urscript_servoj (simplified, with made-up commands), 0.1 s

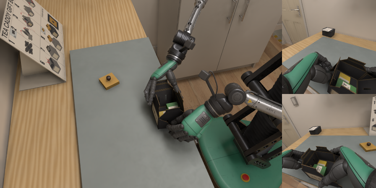R joints 46 46 -71 100 36 -25 82, 512 -32 78, 3 71 -71, 100 -2 1, 96, tips 15 -9 124, 21 105 124, 4 99 127, -12 99 122, -28 105 102. L joints 8 13 -31 107 -19 -63 96, 518 68 62, 44 -46 -77, -72 -69 0, 7, tips 15 -36 124, 21 -58 126, 4 -58 126, -12 -58 122, -27 -60 110. Torso joints 314. Base. Camera 713 454 742, -14 -62 -77, -97 25 -2
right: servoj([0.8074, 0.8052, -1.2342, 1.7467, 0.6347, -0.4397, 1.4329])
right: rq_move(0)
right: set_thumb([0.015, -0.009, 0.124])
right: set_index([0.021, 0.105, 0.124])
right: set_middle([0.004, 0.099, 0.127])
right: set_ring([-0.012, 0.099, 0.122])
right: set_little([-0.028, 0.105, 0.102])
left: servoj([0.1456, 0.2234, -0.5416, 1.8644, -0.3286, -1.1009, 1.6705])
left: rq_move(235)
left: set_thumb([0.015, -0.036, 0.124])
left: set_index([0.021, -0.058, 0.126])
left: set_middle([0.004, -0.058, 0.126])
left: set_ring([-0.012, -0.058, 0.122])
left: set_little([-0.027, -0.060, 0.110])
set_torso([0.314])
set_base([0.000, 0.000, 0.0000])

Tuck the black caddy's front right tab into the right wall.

right: servoj([0.8070, 0.8008, -1.2385, 1.7388, 0.6382, -0.4412, 1.4316])
right: rq_move(39)
right: set_thumb([0.015, 0.006, 0.127])
right: set_index([0.020, 0.096, 0.127])
right: set_middle([0.004, 0.097, 0.127])
right: set_ring([-0.012, 0.097, 0.123])
right: set_little([-0.029, 0.106, 0.102])
left: servoj([0.1594, 0.2167, -0.5640, 1.8530, -0.3677, -1.1335, 1.7233])
left: rq_move(236)
left: set_thumb([0.015, -0.035, 0.124])
set_base([0.000, 0.000, -0.0002])
